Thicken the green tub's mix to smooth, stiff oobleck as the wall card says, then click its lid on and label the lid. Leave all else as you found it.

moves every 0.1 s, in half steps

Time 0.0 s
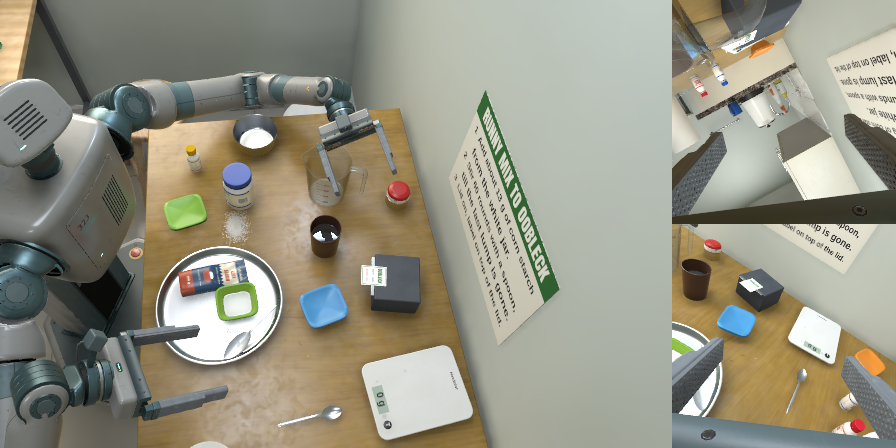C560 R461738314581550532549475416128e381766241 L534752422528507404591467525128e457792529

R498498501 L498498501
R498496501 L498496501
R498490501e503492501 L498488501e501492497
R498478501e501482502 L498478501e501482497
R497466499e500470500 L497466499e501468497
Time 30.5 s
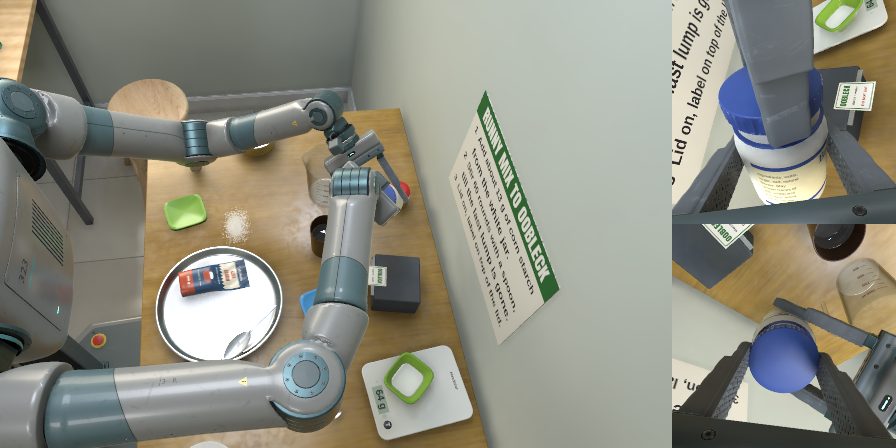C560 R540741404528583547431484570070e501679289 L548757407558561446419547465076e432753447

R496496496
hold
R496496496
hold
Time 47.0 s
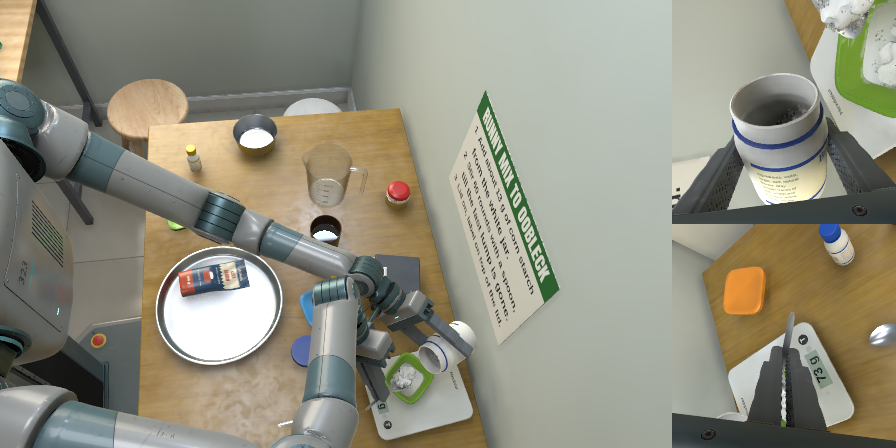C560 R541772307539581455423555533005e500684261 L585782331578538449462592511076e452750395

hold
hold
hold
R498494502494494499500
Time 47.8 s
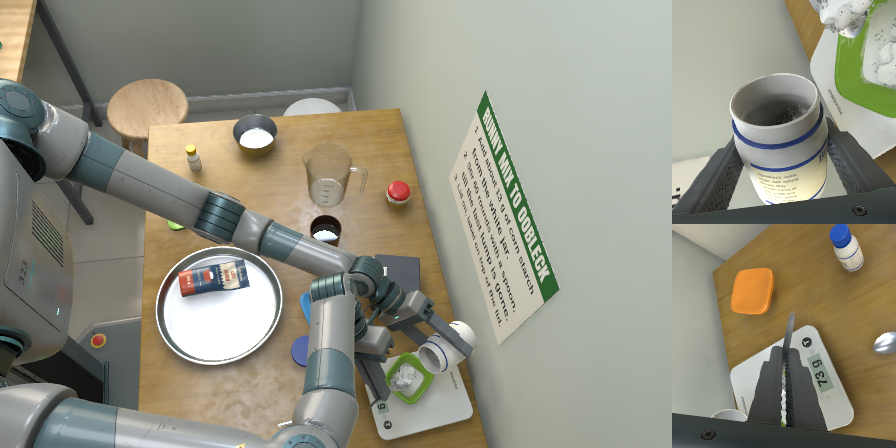C560 R542771307541578452422557526005e500683263 L584782331578538449462592511076e452750395

hold
R496500498508504499500
R496504496518510502500
R491510491535520505500
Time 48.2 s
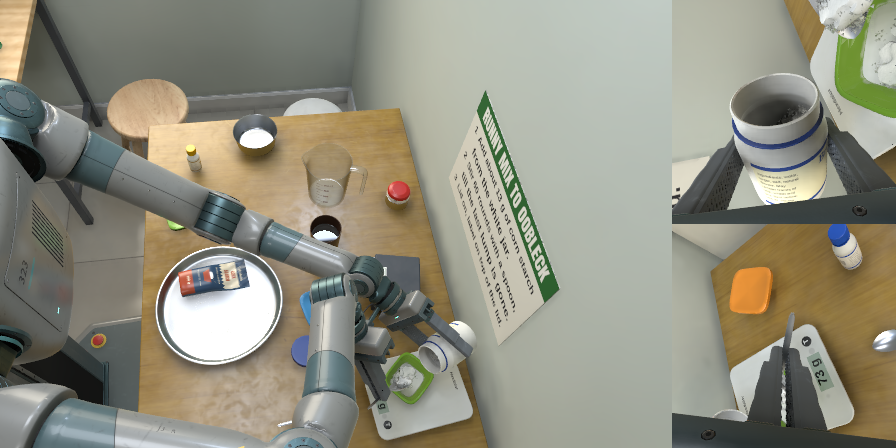C560 R541772307540579455422556529005e500684261 L584782331577538449462592510076e452750395

R489516489549528509500
R487520487561534510500
R485524489567538511500
R483524494567538511500
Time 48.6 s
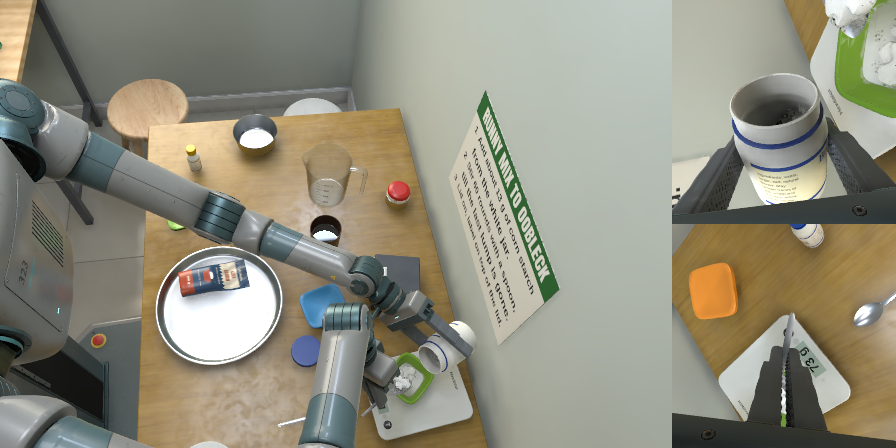C560 R540776305529593476428537559005e495687244 L584782331577538449462592511076e452750395

R484520498561536510500
R490512501543524508500
R494504503522512504500
hold
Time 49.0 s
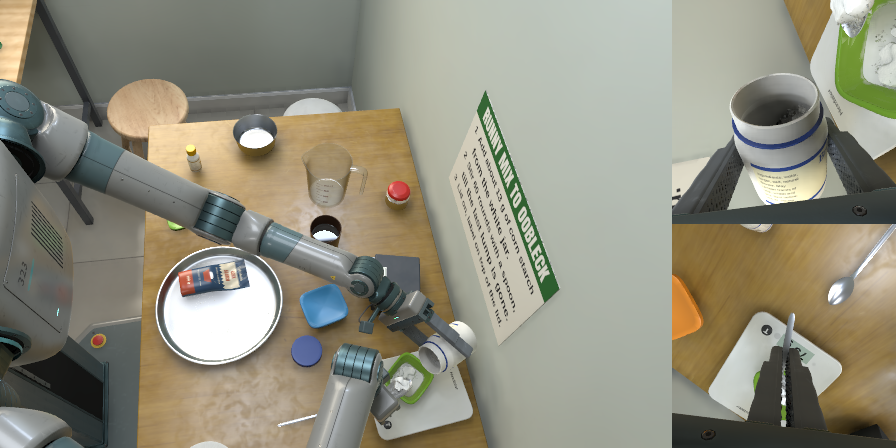C560 R538779304522598500438514577005e488691230 L584782330578538449462592511076e452750395

hold
hold
hold
hold
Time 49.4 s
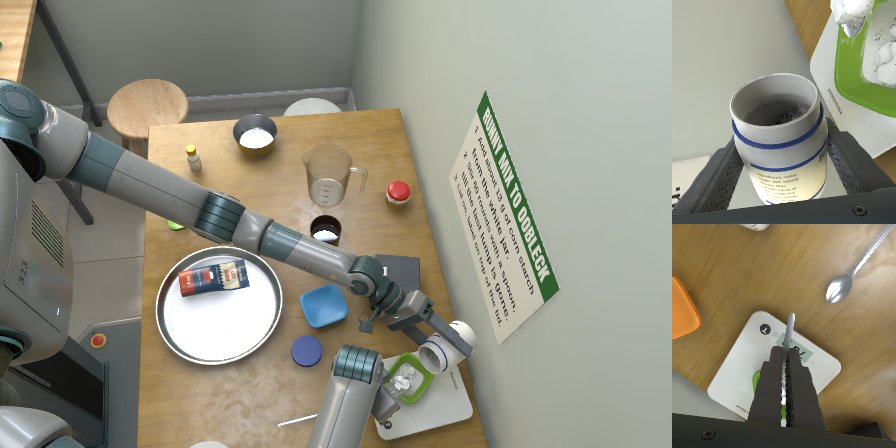C560 R538779305522598500438514577005e488691230 L585782331577538449462592511076e452750395

R498496500494496499500
R500492500486492497500
R504486502469482493500
R508478503455474490500
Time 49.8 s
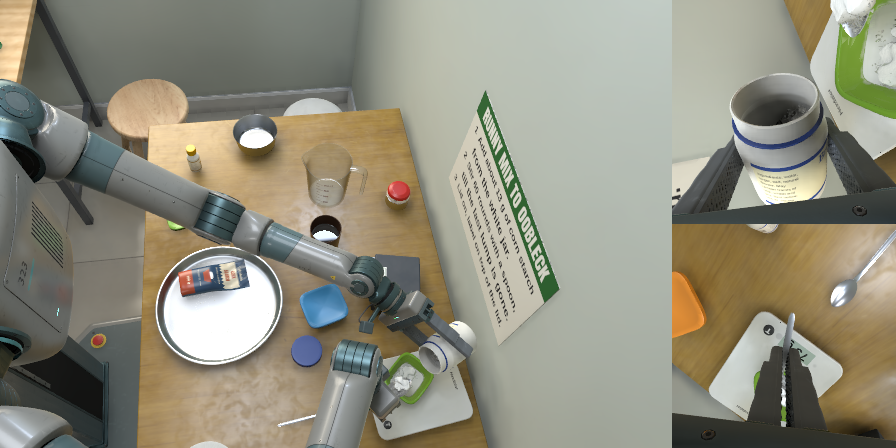C560 R538778304523597494435520573005e490690233 L584782331578538449462592511076e452750395

R511474505443466490500
R513470507437462488500
R511472509433460489500
R511472511433460489500
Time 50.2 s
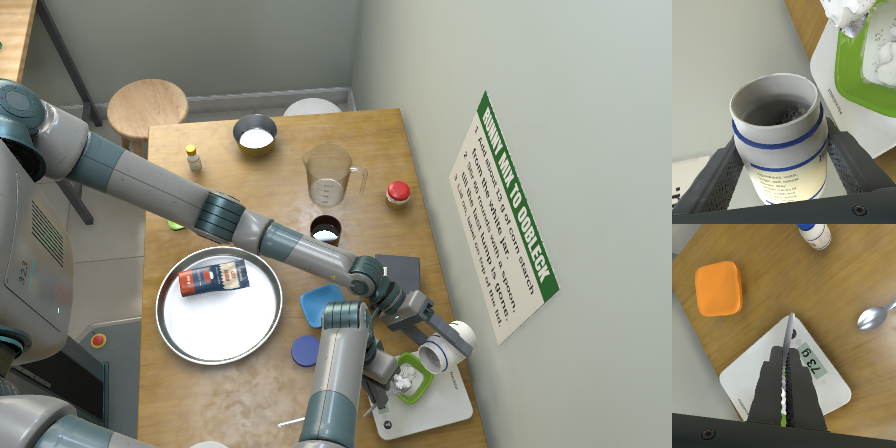C560 R541774305533588467424546546005e497685250 L585782331578538449462592510076e452750395

R510472515437462488500
R508474515443466490500
R503482514461478492500
hold
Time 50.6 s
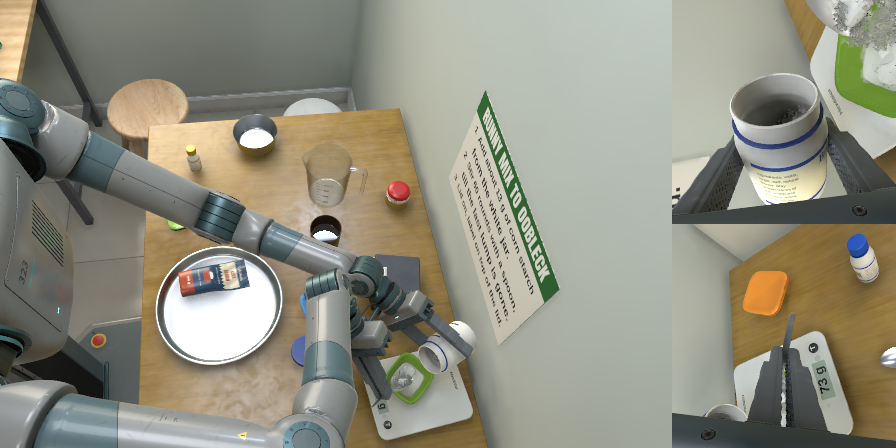C560 R543770307547571448421560511005e501683268 L584782331577538449462592510076e452750395

hold
hold
hold
hold
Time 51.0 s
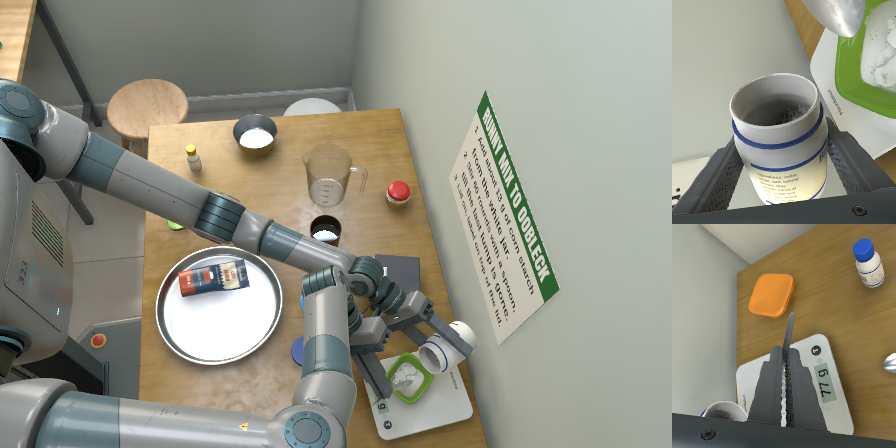C560 R543770308548570446421561509005e501683269 L584782331577538449462592511076e452750395

hold
hold
hold
hold
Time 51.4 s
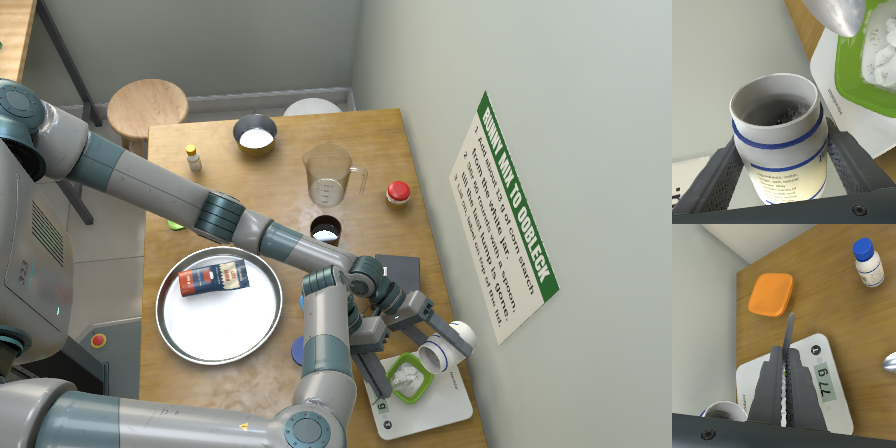C560 R543770308548570447421561509005e501683269 L584782331577538449462592511076e452750395

hold
R489486495e500478502 Le508494499
R479472490502500500500e500458498
R457454490511510505500e498450480
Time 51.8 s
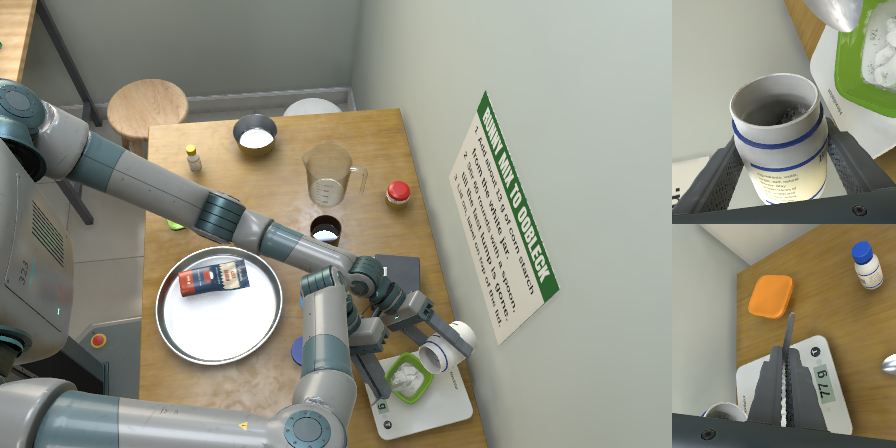C560 R542769307548570447421561509005e501680269 L585782331577538449462592511076e452750395

R431446495521524510500e494456462 L492492501e502498496
R403448514540550520500 L477488494498502504500e494510501
R379454532553574531500 L459482488497504510500
R360452548558594540500 L434472480496508517500
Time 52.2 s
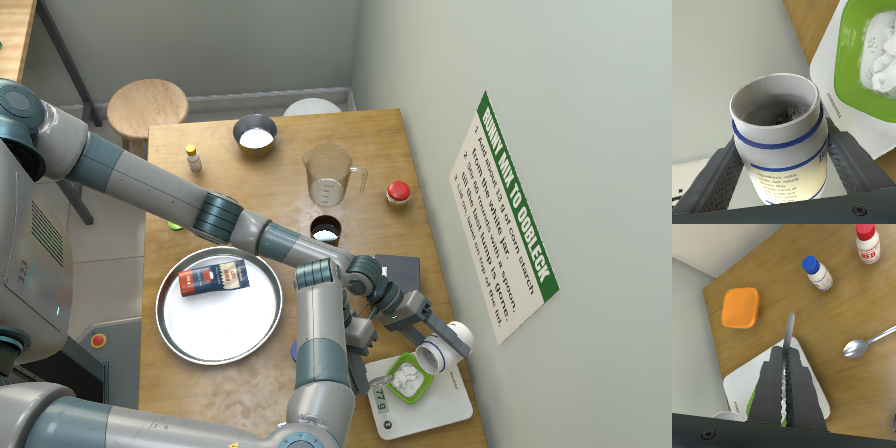C560 R527761308529583453422549539005e500674261 L582781330576539448460591510076e450751395

R351444557555602547500 L409466475494512525500
R345432558545606552500 L387466471493516529500
R341418558536606557500e484508441 L370472469491518535500e480522518
R339406556526606562500e482506441 L356484466488520539500e469530531
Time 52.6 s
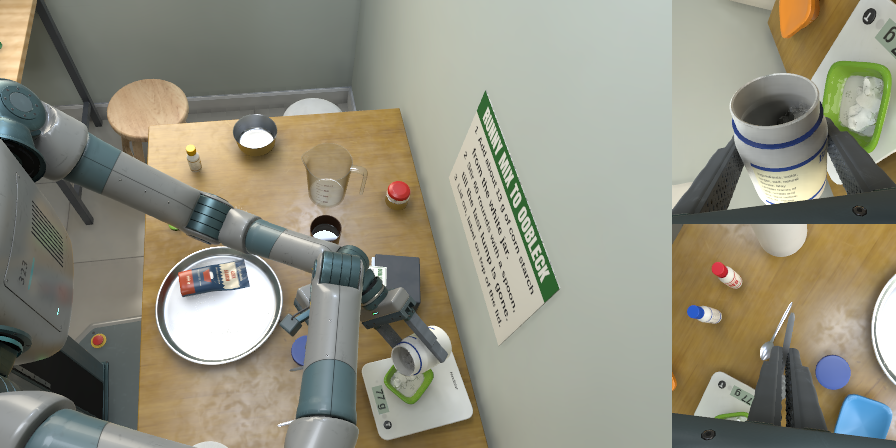C560 R502750317482595477453512588005e497675250 L565776325565549442447584511076e444758399

R343396554517602567500e480506438 L348494467488522543500e482520522
R365388539509594569500e475510432 L338506468486522546500e467532529
R394386523503582568500e473508432 L334506468486524546500e479520516
R435408509499558554500 L330512469486524546500
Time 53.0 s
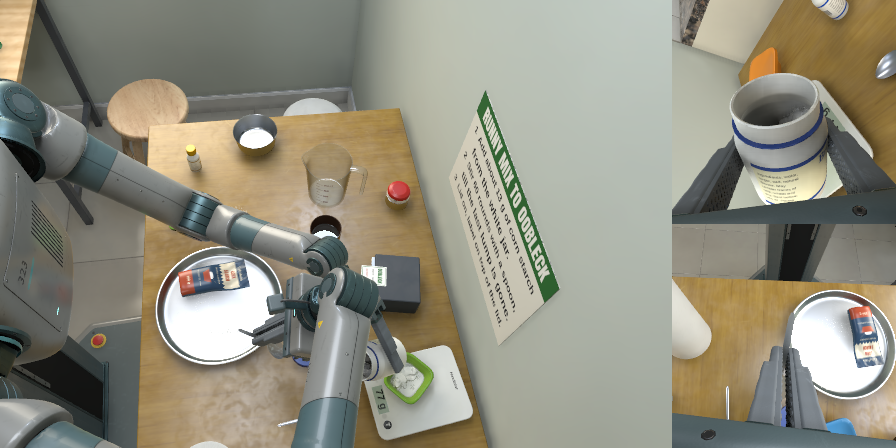C560 R479733324442581506506497600005e493675239 L539776320544558431428569512076e438763404

R464438500499534534500 L330508469486524546500
R486468499500516518500 L332510470487524548500
L336510472487524548500
L341512474488524545500
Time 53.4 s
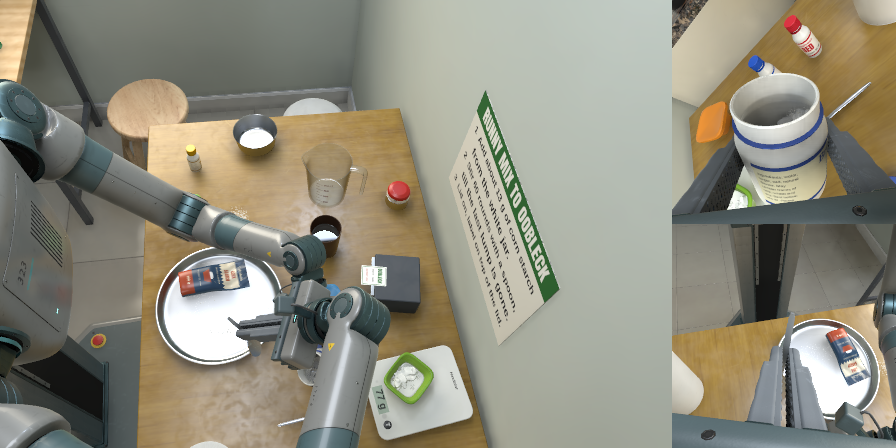C560 R475725324432571516522500598005e491676234 L511778315518561423414548518076e430768406

L347516475488522543500
L353518478488522543500
L362522482488520541500
L370526485490520539500e453528491
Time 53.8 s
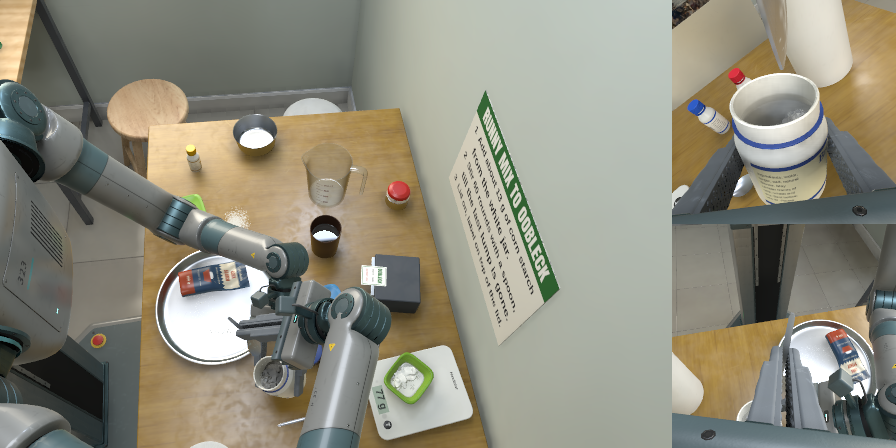C560 R475725324432571516522500598005e491676234 L486781311494557418408528527076e422773406

L376528486490518539500
L382528488490518537500
L390530489489518535500
R496498502 L407534491493514527500
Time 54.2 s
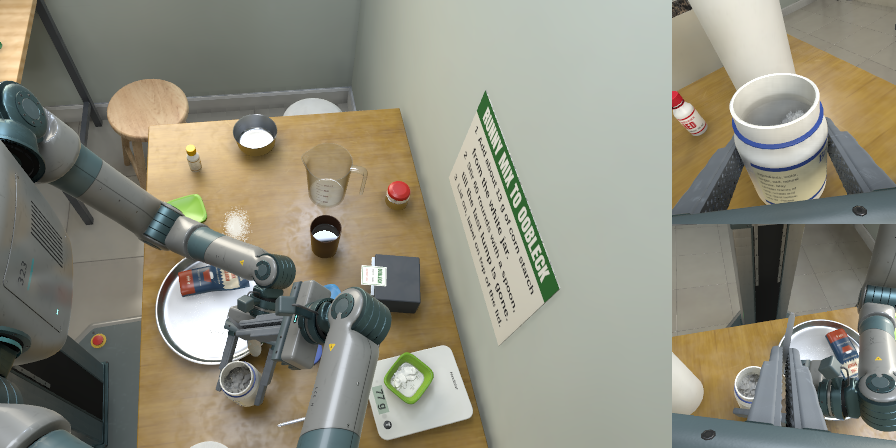C560 R475725324432571516522500598005e491676234 L466786308473549417407509535076e413778404

L427538495494512521500
L455540496497506512500
L476540500499504508500
L490532501
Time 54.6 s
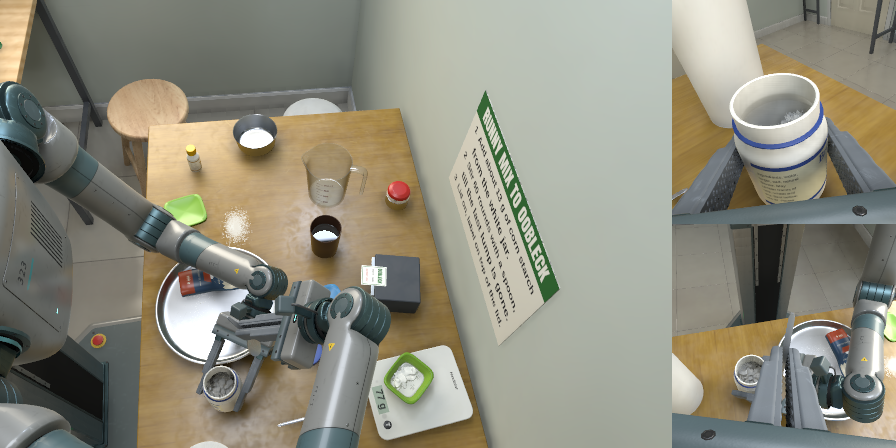C560 R474725324432571516522500598005e491676234 L457793307464544417408500540076e408780404

L496522500
L498512500
hold
hold
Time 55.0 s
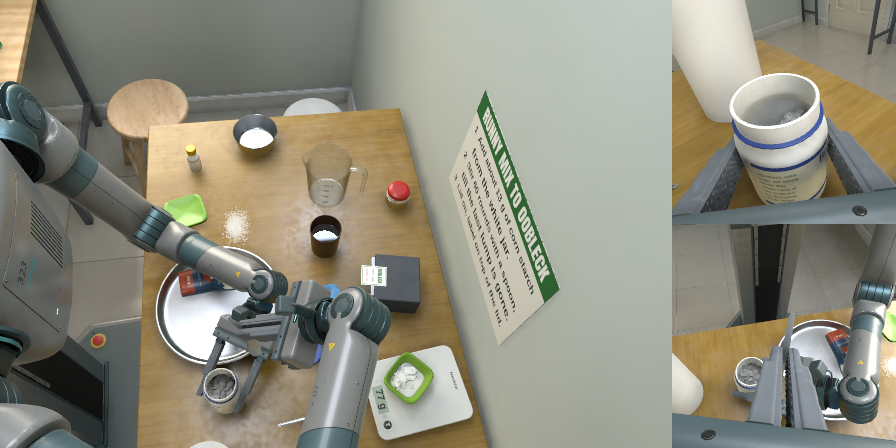C560 R475725324432571516522500598005e491676234 L457796307464543417408500540076e407780404

hold
hold
hold
L498500502500500500522
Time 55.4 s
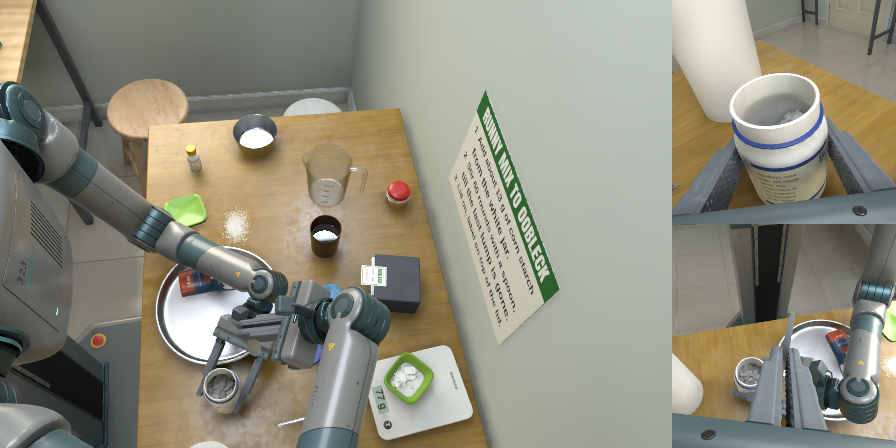C560 R475725324432571516522500598005e491676234 L457796307464543417408500540076e407780404

hold
hold
hold
L498498504
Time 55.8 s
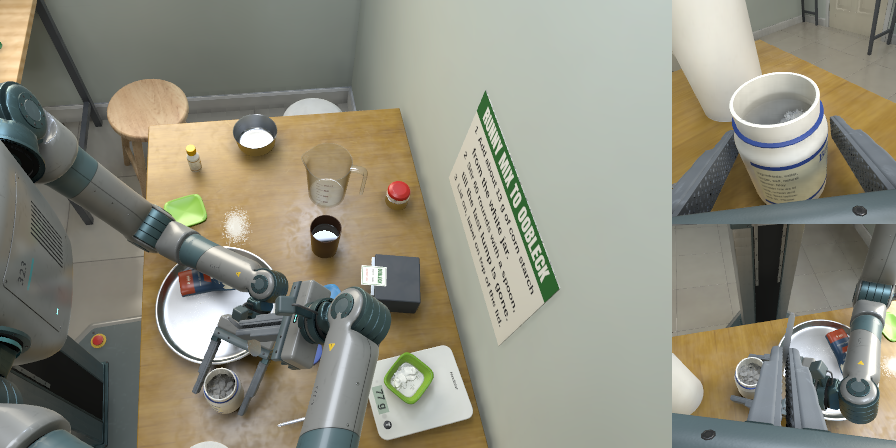C560 R475725324432571516522500598005e491676234 L457797307464543417408500540098e407780404

L501494512e502498500
L509486525
L519474546
L531464567
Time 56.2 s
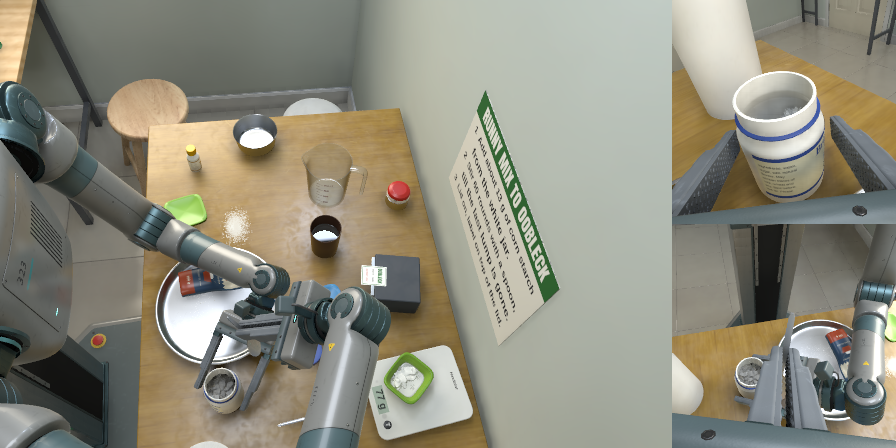C560 R475725324432571516522500598005e491676234 L458795311464543417408500540098e408780406

L550460575502496500500
L571462569506490499500
L602470552510482501500e562470518
L630480535516472502500e573466503
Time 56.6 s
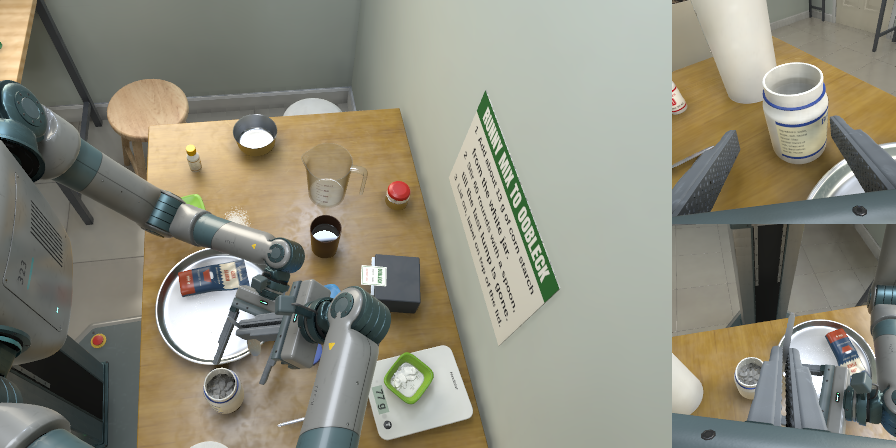C560 R475725324432571516522500598005e491676234 L469789323468546417406498535098e415776413

L657486521522460502500e577462490
L672492513526446503525e573462485
L682492510528434503500e564464480
L686492510528422501500e555468470
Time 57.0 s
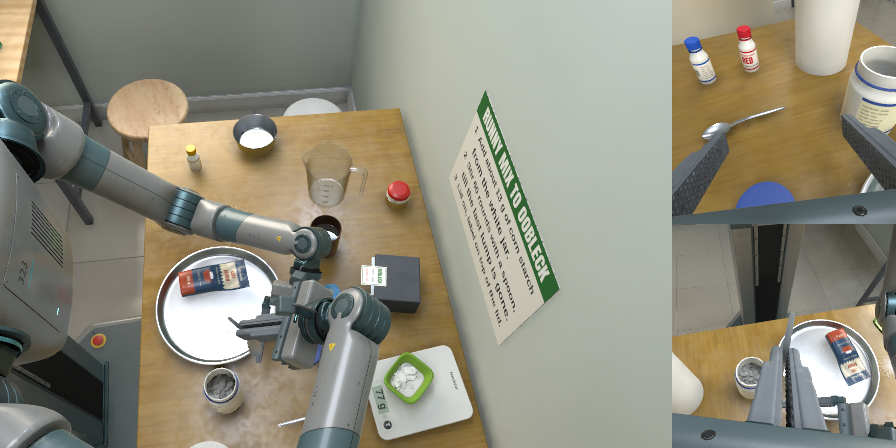C560 R475725324432571516522500598005e491676234 L498787325489557418401493508123e428770410

L688492511528416499500e548472461
L690490513524410498500
L688490515518408496500
L682486512512410495500
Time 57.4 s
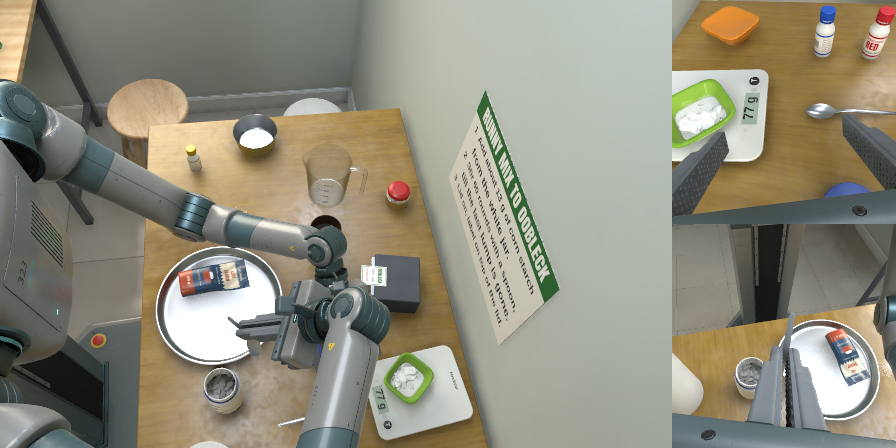C560 R475725324432571516522500598005e491676234 L530786327527568432409494458123e436765403

L653484503507420493500
L616480495505434491500
L566486493503458492500
L530490497501478494500
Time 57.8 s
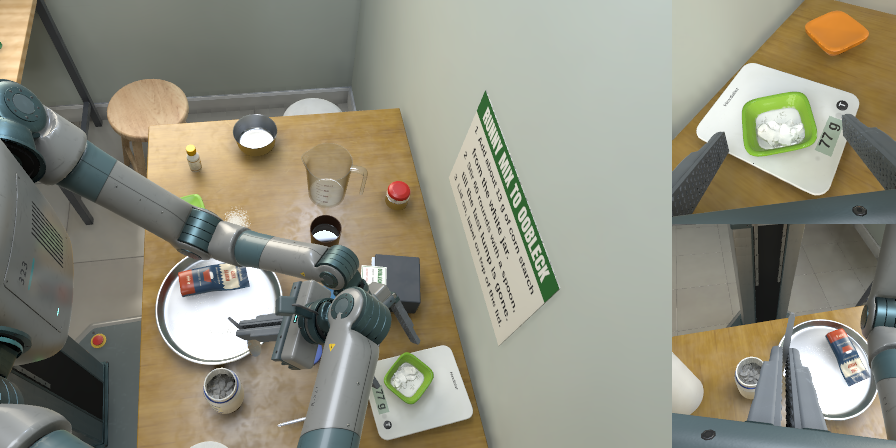C560 R475725324432571516522500598005e491676234 L553784327553569451433499426123e440761390

L506496501
hold
hold
hold
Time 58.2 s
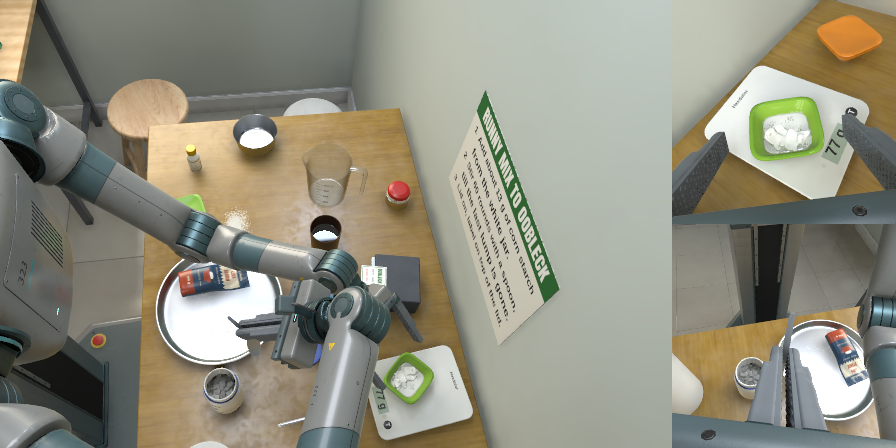C560 R475725324432571516522500598005e491676234 L554784327556568453435500424123e440761389

hold
L498500500
L500500500
hold
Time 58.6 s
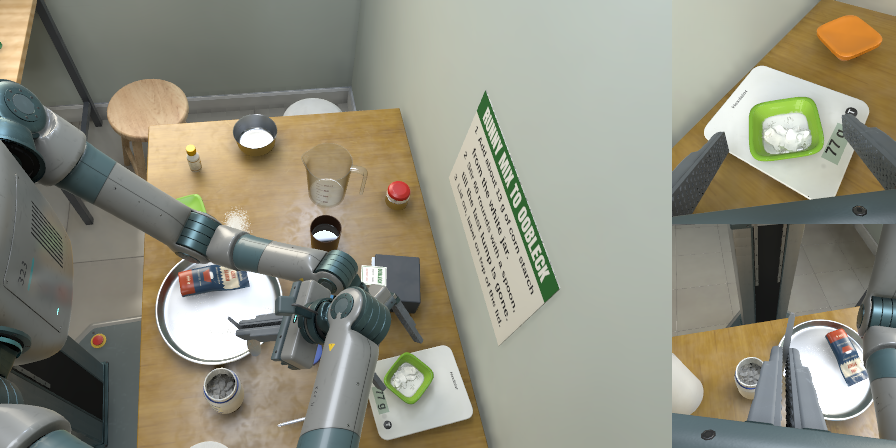C560 R475725324432571516522500598005e491676234 L554784327556568453435500424123e440761389

hold
hold
L505512493
L515528486500498500500
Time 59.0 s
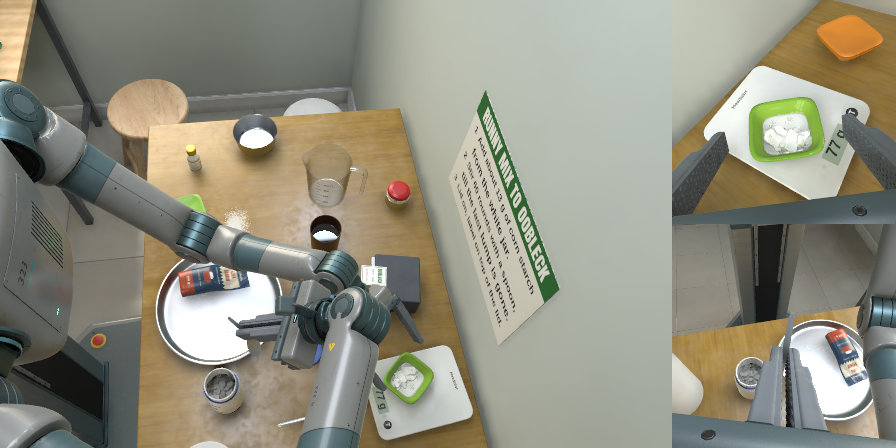C560 R475725324432571516522500598005e491676234 L554785326556568453435500424123e440761389

L526544477
L529550473
L528546475
L524542480
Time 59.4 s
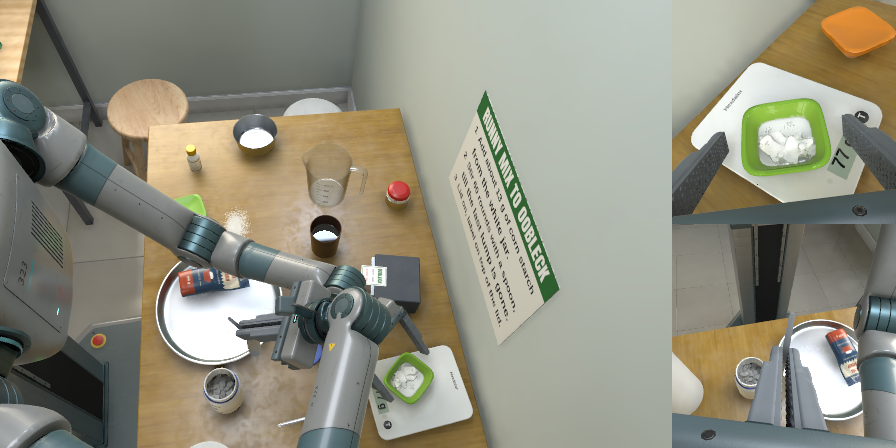C560 R475725324432571516522500598005e491676234 L559793322556568453436500423123e443758384

L517530484
L511520491
hold
hold
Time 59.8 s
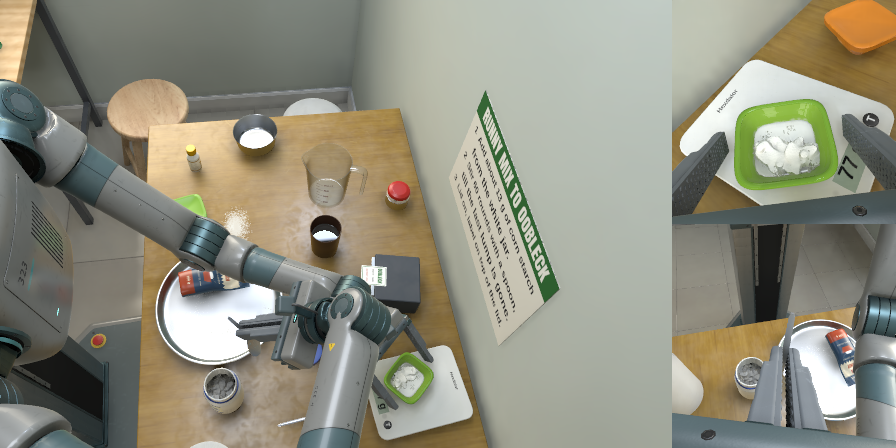C560 R475725324432571516522500598005e491676234 L562798320556568453436500423123e444756382

L498498500
L498498500500500500470
hold
hold
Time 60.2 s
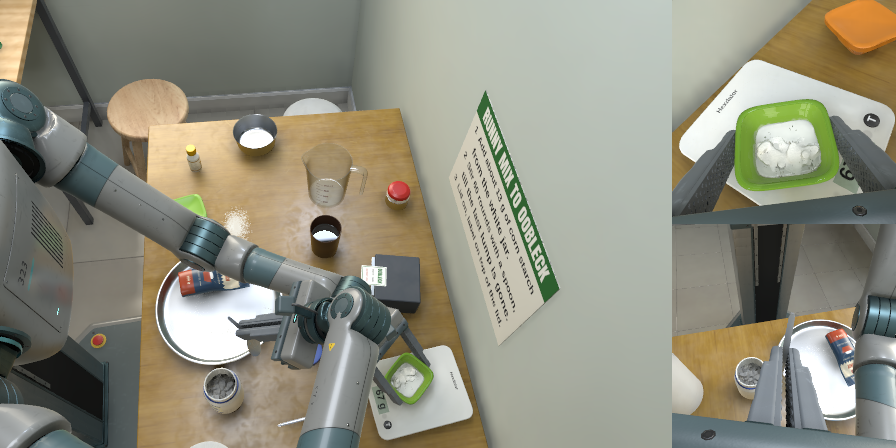C560 R475725324432571516522500598005e491676234 L562798319556568453436500423096e445756382

L496496502500500500496
hold
hold
hold
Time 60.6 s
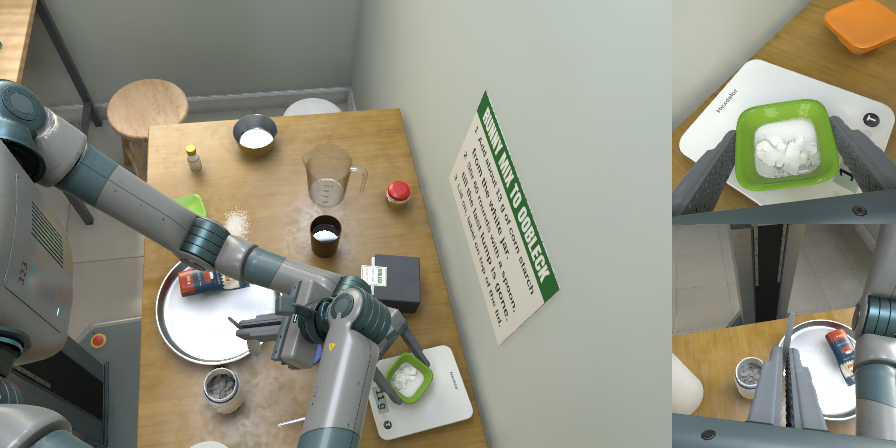C560 R475725324432571516522500598005e491676234 L562798320556568453436500423095e445756382

hold
hold
hold
L498494502
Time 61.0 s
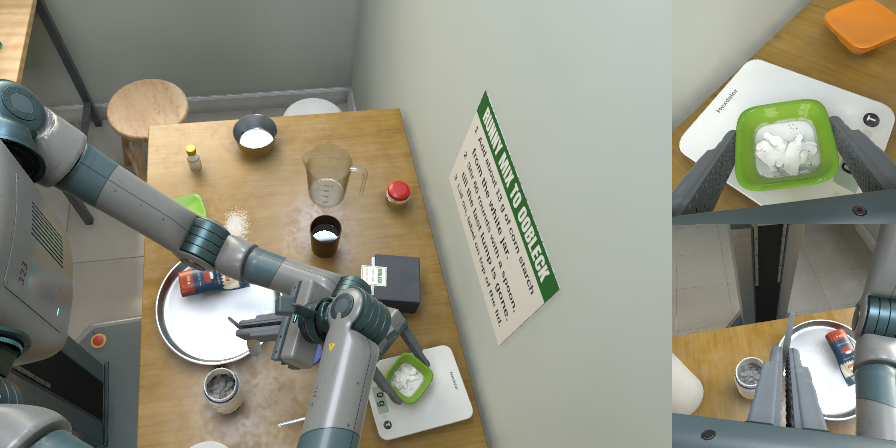C560 R475725324432571516522500598005e491676234 L562798320556568453436500423095e445756382

hold
hold
hold
L498484500
